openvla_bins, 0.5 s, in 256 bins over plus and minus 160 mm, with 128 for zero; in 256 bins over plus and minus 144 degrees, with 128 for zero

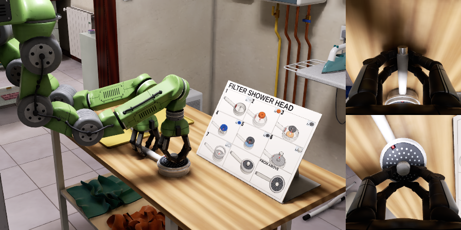R 7 146 1614, 0 92 38, 97 -10 22, 23, tips 18 -19 147, 18 20 146, -18 7 142, -18 -5 142. L -101 132 1766, 0 93 38, 78 -24 58, 17, tips 18 15 146, 18 -19 146, -18 -18 146, -18 16 146. Base. Camera 806, 0 -93 -38

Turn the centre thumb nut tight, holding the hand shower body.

121 127 128 128 149 137 17 128 128 128 128 128 128 128 128 128 128 128 128 128 128 128 128 128 128 5 128 128 128 128 128 128 128 128 128 128 128 128 128 128 128
